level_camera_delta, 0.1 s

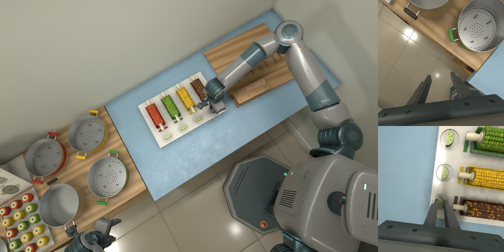R 58 1048 367, 1 100 0, -49 0 87, 18. L -384 946 -207, 0 100 0, 26 0 97, 62. Base. Camera 1086, -7 96 26, 100 7 0

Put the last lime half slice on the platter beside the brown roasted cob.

R500508500500500500498 L500500500
